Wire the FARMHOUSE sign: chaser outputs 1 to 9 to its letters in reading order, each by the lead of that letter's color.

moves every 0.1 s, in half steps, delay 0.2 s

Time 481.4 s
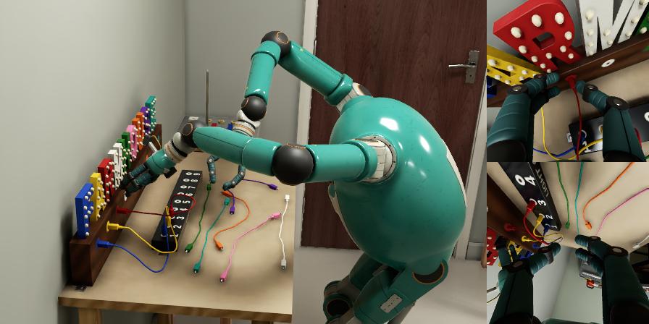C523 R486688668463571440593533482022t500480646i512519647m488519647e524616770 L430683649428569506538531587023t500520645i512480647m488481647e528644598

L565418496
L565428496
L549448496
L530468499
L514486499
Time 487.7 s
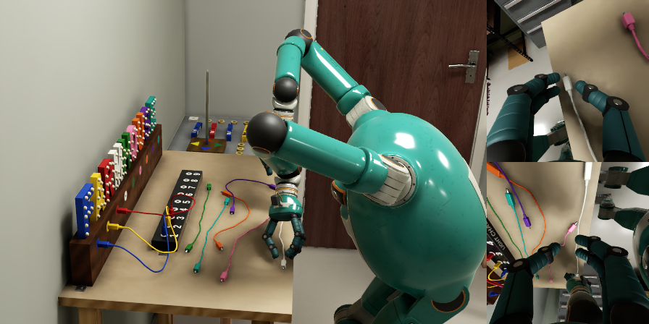C523 R525689693492597477600507495022t500480646i512519647m488519647e543615778 L529715622495571429412530536022t500520645i512480647m488481647e513628606

L500508500
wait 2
L502502498t500496501i500506500m500505500
L500500496
Lt500496501i500506500m500505500
L500502498t500495500i500506500m500505500
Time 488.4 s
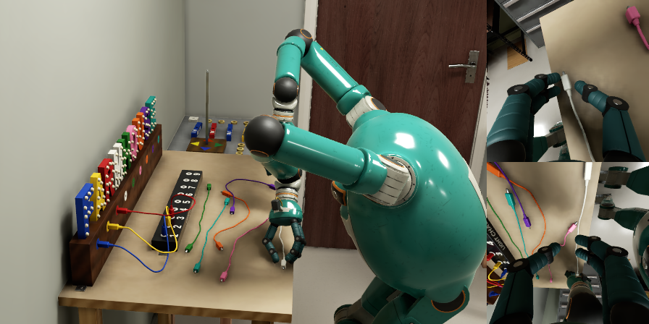C523 R525689693492597477600507495022t500480646i512519647m488519647e543615778 L529718621495571429412530536020t500519645i512481647m488482647e512631607

Lt500494500i500506500m500505500
Lt500494500i500506500m500505500
Lt500499499i500507499m500501499
Lt500493497i500505498m500506498
Lt500481490i500512493m500516493
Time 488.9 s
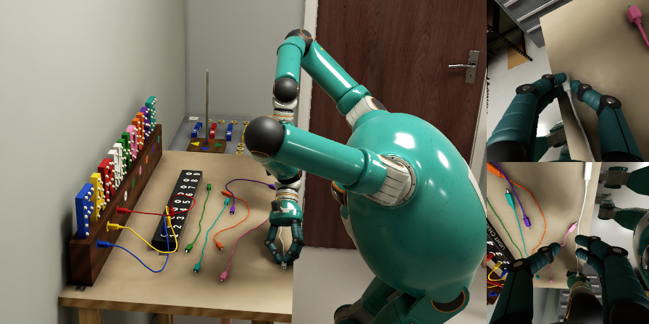C523 R525689693492597477600507495022t500480646i512519647m488519647e543615778 L529718621495571429412530536006t500512646i512491647m488487647e512631606

Lt500472483i500519489m500524488
Lt500472482i500518489m500528486
Lt500479487i500511494m500526487
Lt500485493i500505498m500522491
L498498502t500491496i500501500m500517493
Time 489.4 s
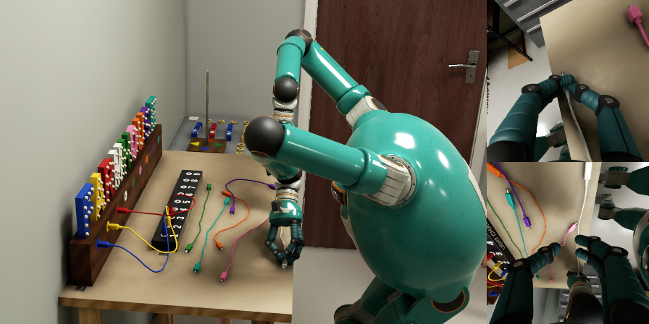C523 R525689693492597477600507495022t500480646i512519647m488519647e543615778 L529718621495571429412530536000t500507644i512502642m488486647e512631606

Li500501500
hold
hold
R500502502508498501500 L500494500e504488500
R501506506516494499500 L500484500
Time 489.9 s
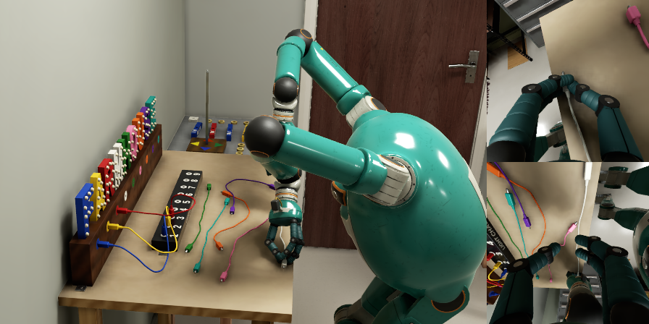C523 R525689693492597477600507495022t500480646i512519647m488519647e543615778 L529718621495571429412530536000t500508644i512501643m488486648e512631606

R505510510524492498500 L498470500504502498500
R509516517532490497500 L494460501508506495500
R510522521534488497500e470504455 L485460507513512491500
R512526523535486495500 L477468512519518488500
R512528525535486495500 L466480517521522486500m500518492
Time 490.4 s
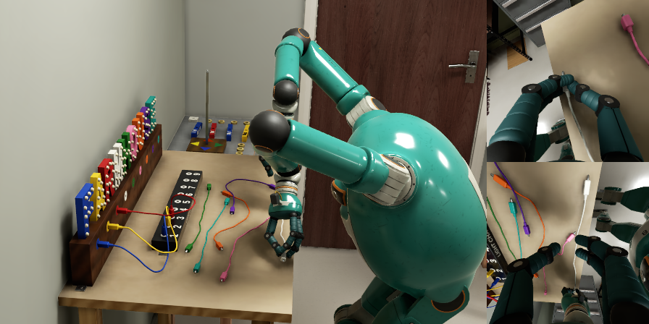C523 R526691695494600494600506502022t500480646i512519647m488519647e540613771 L528712621495573432413530539000t500508644i512501643m488486648e515626602

R512526525535488495500 L460486521523522488500
R512526525535488493500 L458490522523522488500
R512528525535488491500 L456488522523524490500
R512528525535488491500e481506442 L456488520523524490500
R512528523533488491500e483508442 L458490520523524490500
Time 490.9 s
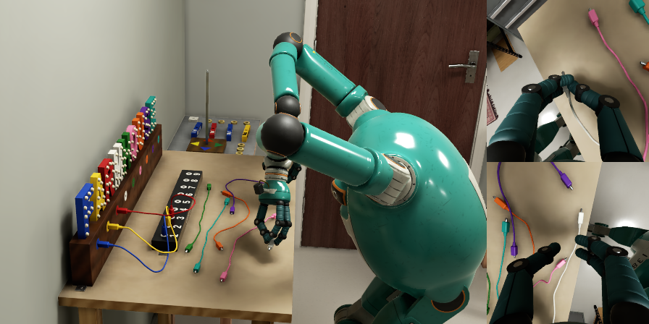C523 R529698703498597525599498515022t500480646i512519647m488519647e532615758 L519707626493586449426530560000t500508644i512501643m488487648e522624589

R510528521533490489500e479516440 L458490520523526492500
R509528517533490487500e477522436 L458490522523526494500
R505530510533490487500 L460490519522526496500
R502530504533490489500 L467492515522524496500
R500522498527492490500e487526437 L477494510518520498500
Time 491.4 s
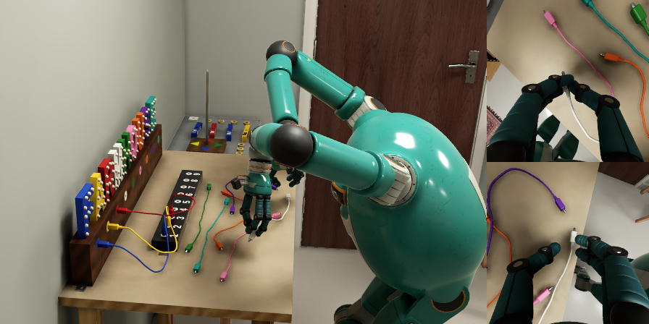C523 R532706709503584554596483522022t500480646i512519647m488519647e527618742 L508704633491595470444520581000t500508644i512501643m488487648e526626580

R500514498519494492500e498510452 L485496507512516499500t500491496m500519491
R500506500
L500498502502502500500
L500500500
R500500500500500500500
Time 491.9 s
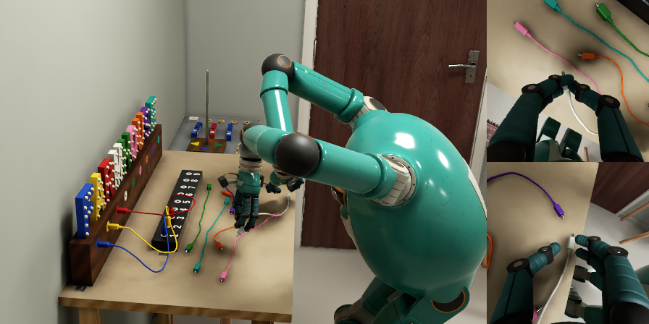C523 R533711710505571571593470523022t500480646i512519647m488519647e524624728 L502703636490598486459509591000t500508645i512501643m488487647e528629575

R502502500
R507512509500496500500
R511522517500490500500
R513528517500490500500
R511530515500492500500
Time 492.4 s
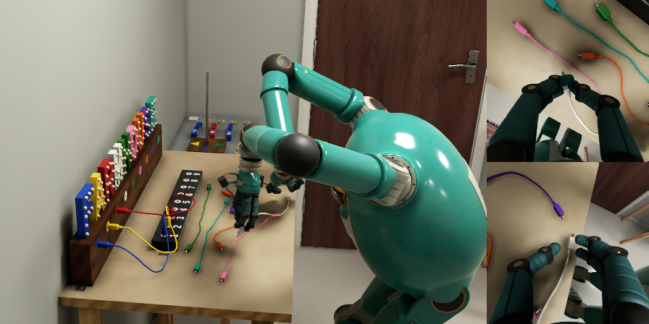C523 R533712711505571571592470524022t500480646i512519647m488519647e524624728 L502703636490598486459509591000t500509645i512501643m488487647e529629574

R507524509
R502516502
R500508500
hold
hold
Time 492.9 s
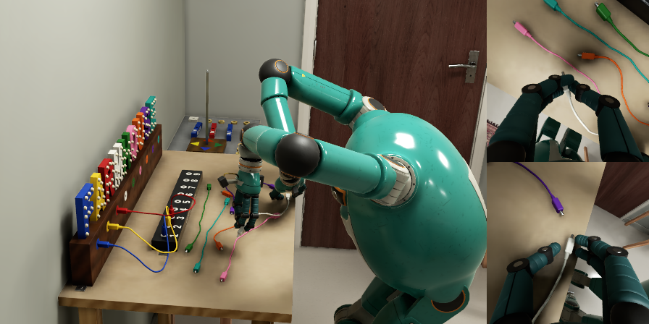C523 R535718714500570571591470529021t500481645i512519647m488519647e522628728 L502703636490598486459509591000t500509645i512501643m488487647e529629574

R502502502t500504501i500494500m500495500
R502500504
Rt500504501i500494500m500495500
R500502502t500505500i500494500m500495500
Rt500506500i500494500m500495500
Rt500506500i500494500m500495500
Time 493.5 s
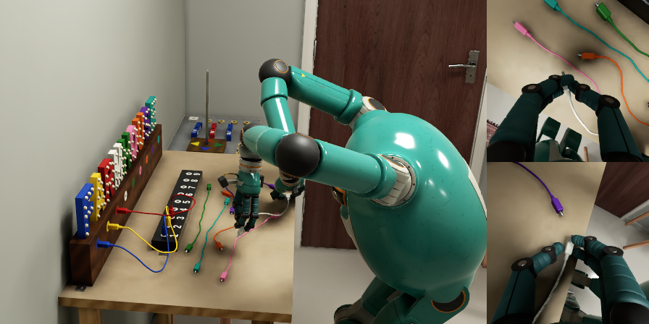C523 R535718714500571571591470529011t500485646i512513647m488514647e522628728 L502703636490598486459509591000t500509645i512501643m488487647e529629574

Rt500501499i500494499m500499499
Rt500512494i500492496m500490496
R500500500t500523487i500485491m500480491
Rt500530481i500480488m500473486
Rt500527483m500472485
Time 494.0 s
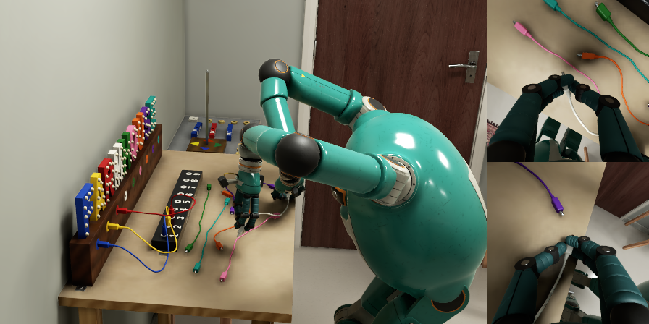C523 R535718714501571571591470529000t500491645i512503645m488513647e522628728 L502703636490598486459509591000t500509645i512501643m488487647e529629574

Rt500525484i500486492m500470484
hold
R502500500
hold
hold
hold
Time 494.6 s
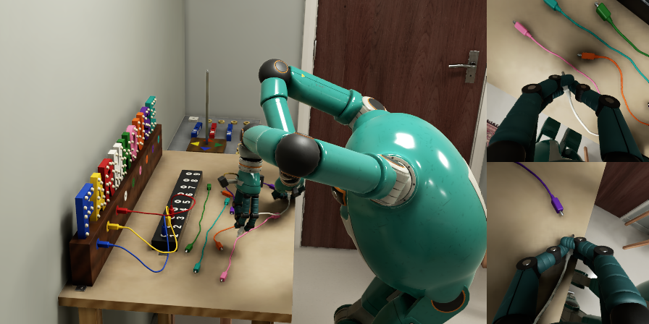C523 R535718714501571571591470529000t500494644i512497642m488514647e522628728 L502703636490598486459509591000t500509645i512501643m488487647e529629574

R500488500e506488501 L500498500
R498472500e512474505 L500494500
R494448497496500504500e520456522 L498486502502502500500
R488430495490502505500t500524485m500469483e527446540 L494476503506506505500
R475424492481502510500 L483460509509510509500
R459430488473504516500 L473446514511512513500
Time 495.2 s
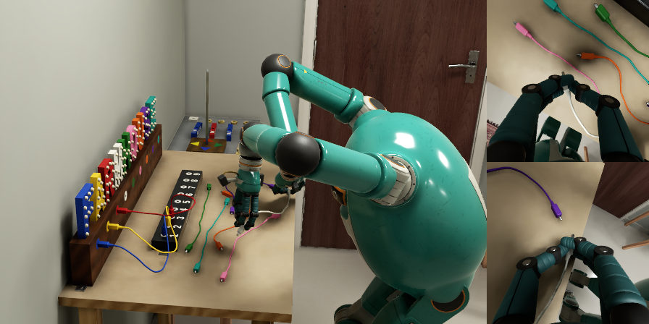C523 R535712714500572570591471530000t500494644i512497642m488514647e524623730 L502701636490599486459508591000t500509645i512501643m488487647e529628574

R443450483468506517500 L460436519513514513500
R431466480466506517500e519484562 L450428524513516515500e514482499
R426478478466506517500e513494553 L446428525513516517500
R426482476464506517500e510502551 L443432527513516517500
R426486476465506515500e506508549 L439438529511516517500
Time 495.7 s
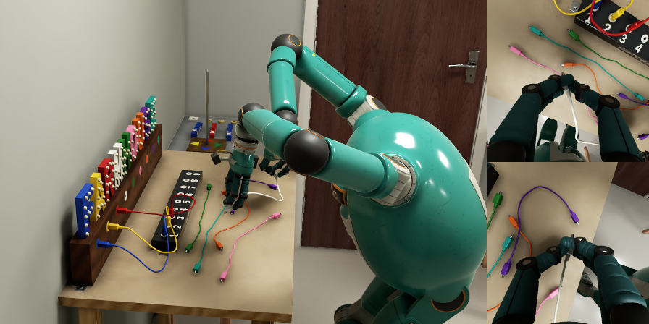C523 R523697710492586550595491531000t500494644i512497642m488513647e531612747 L493687640478598499470495595000t500509645i512501643m488487647e533625572

R424488477465506515500e502514544 L435446531511516517500t500491497m500519491
R424490477465508513500e500518542 L433454530510514519500
R424492475463508513500t500523486m500469482e499522540 L431464532512514519500
R426494476463508513500e497524536 L429476534510514519500
R426496478463508511500e495528534 L427486534510516519500t500489495
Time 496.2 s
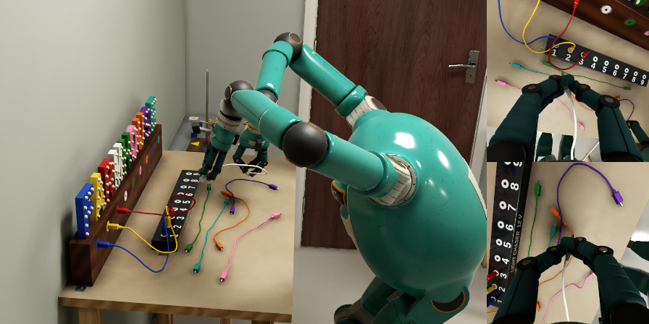C523 R502693703482596521596513524000t500494644i512497642m488513647e533615759 L476671649464592513486481597000t500510646i512501643m488488647e532623575

R424500477463508509500e491532529 L427502536510516519500t500487494i500503498m500519491
R424502477463506509500e490536527 L427514534510514521500t500484492i500505497m500521489
R424502477463506509500e488538523 L429526534510512521500t500481491i500507496m500524488
R426506476461508507500e486540519 L431540532510512521500t500479489i500509495m500526486
R426508476461508505500 L435548533508514521500t500476486i500510493m500528484
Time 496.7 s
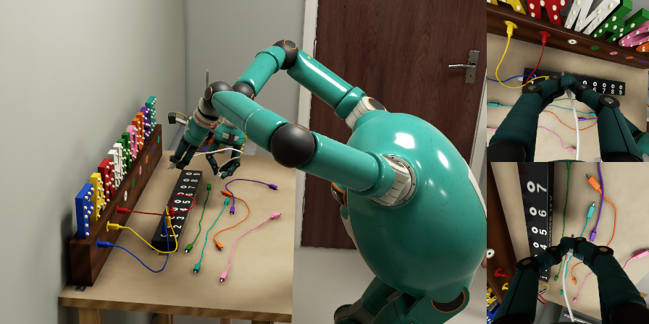C523 R481692695474596489596527510000t500493644i512497642m488513647e531623767 L456668659451583528504470595000t500509646i512502643m488488646e526626580

R426510476461506505500 L437558529508514521500t500474484i500512492m500530482
R434518478462506503500 L446572525508514521500i500511493
R444526477462506503500 L452580518510512521500i500511493m500531482
R458536476462506503500e487560515 L465580513510512523500
R472542477462504501500t500523487m500468481e490560517 L475574506508510523500e495532492
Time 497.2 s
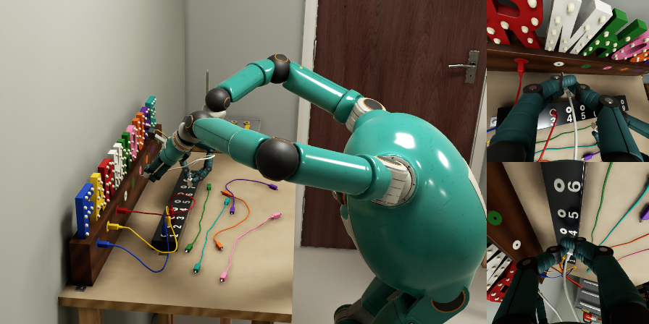C523 R462695688469586459595531493000t500493644i512497642m488513647e526636771 L438682667441570540521465591000t500508645i512504641m488488646e518637584

R483536485468504499500 L488556503506508519500e493536491
R493524491478502500500 L496530502505508512500t500479489i500507496m500528485e497536488
R498512496488500501500 L498514498t500485493i500503498m500523488
Lt500491497i500499501m500519491
Lt500490496
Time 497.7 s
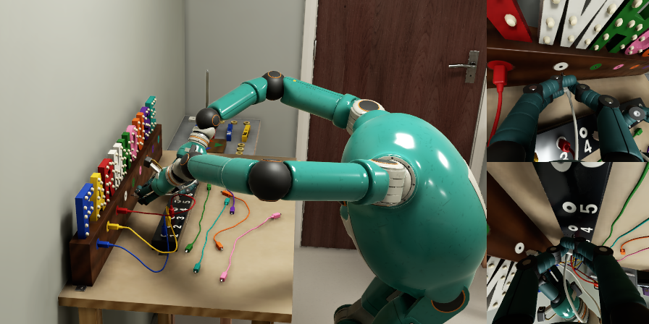C523 R454703683467570436594527481000t500493644i512497642m488513647e524651775 L432698669434556550535464586000t500508645i512504641m488488646e515648582

hold
L500502500
hold
R500502498
hold
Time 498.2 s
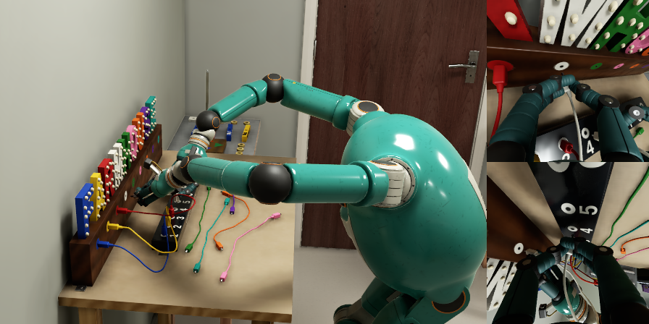C523 R454703683467568435594527480000t500493644i512497642m488513647e524652776 L432699669434556551536464586000t500510646i512502643m488488646e515649582

hold
hold
L492500499501504508500
L486498501501508514500
L486502501501506510500
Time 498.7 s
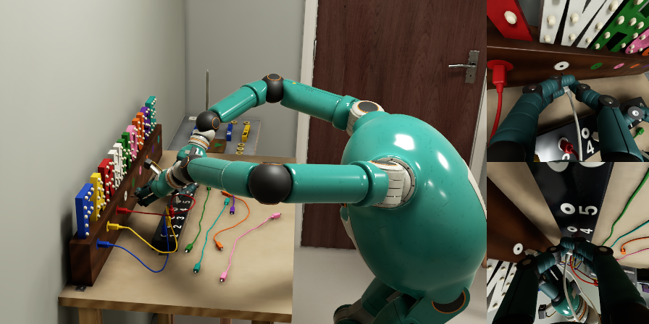C523 R455704683467568435594527480000t500493644i512497642m488513647e524652776 L432698669434555551536464586000t500510646i512502643m488488646e515649582

L490502503
L494506503500500502500
Rt500523487m500467480 L494508503
L492506503
L490500501
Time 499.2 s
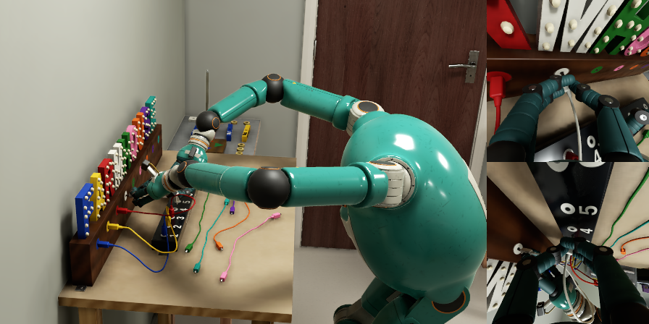C523 R455704683467568435594527480000t500493644i512497642m488513647e524652776 L429699670432550554542466584000t500510646i512502643m488488646e515652582

L488498501
L484498499t500485493i500504498m500520491
L486500499t500481490i500506496m500522489
Lt500478488i500508495m500524488
Lt500476486i500509494m500526486
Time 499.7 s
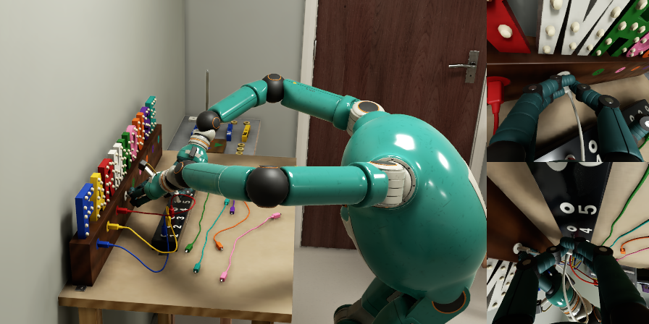C523 R455703682467568435594527480000t500493644i512497642m488513647e524652776 L427699670433550554542466584000t500510646i512503642m488489646e514652584

Lt500473485i500511494m500528485
L490502499t500472483i500511493m500529484
L484502501
L476504500
L476506502
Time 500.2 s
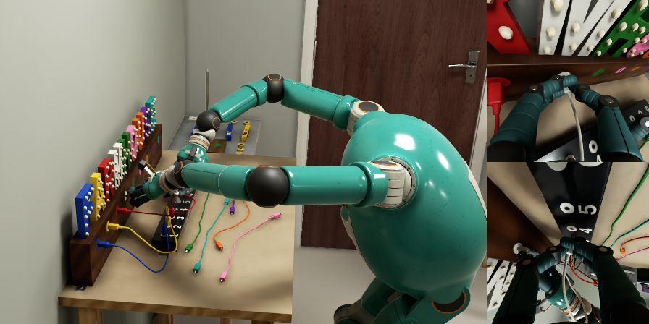C523 R455703683467568435594527480000t500493644i512497642m488513647e524652776 L427699670433551554542466584000t500509645i512505641m488489646e514652584

Rt500522488 L480504500t500470481m500526488
L480502498
L480500496
hold
L484502497
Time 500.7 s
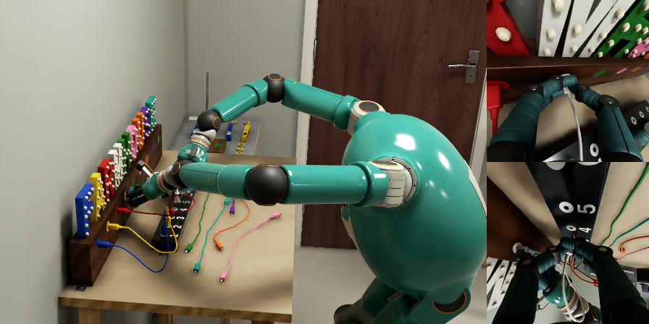C523 R455703682467568435594527480000t500492644i512497642m488513647e524652776 L426700670433551554542466584000t500508645i512505641m488489646e513651585

L494500497
L504498496
R498502500 L504498496
hold
L502498498t500474483i500509495m500527487
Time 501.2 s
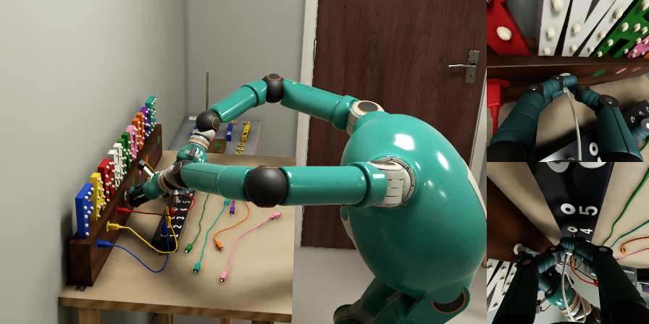C523 R454704683467568435594527480000t500492644i512497642m488513647e524652776 L426699670432551554542466584000t500508645i512505641m488487647e514652584

Li500509494
Lt500472481i500510493m500529485
Rm500467479 Lt500474484i500510494m500526487
Lt500488494i500505498m500513495
L500500500t500501500i500500501m500500501
Lt500502500i500498500m500498500
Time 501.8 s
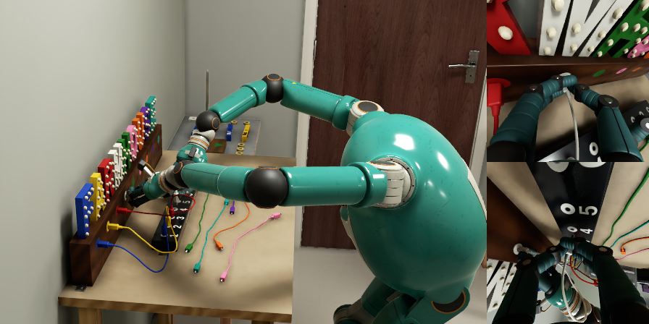C523 R454704683467568435594527480000t500492645i512496641m488512647e524652776 L426699670432550554541466584000t500507645i512505641m488487647e514652584

Lt500502500i500497500m500497500
L498500500t500503499i500496500m500496499
L498500496t500509500i500485503m500492499
Li500482504
Li500484504m500498500
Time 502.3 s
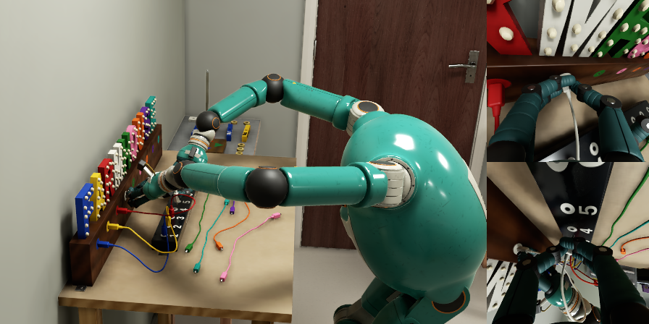C523 R455704683467568435594527480000t500492645i512496641m488512646e524652776 L426699670432550554542466584002t500512645i512502641m488483647e514652584

Li500490503m500502500
Lt500502500i500494502
Lt500501500i500495501
L500492496i500494502e502484502
L505482494i500493502e506480497
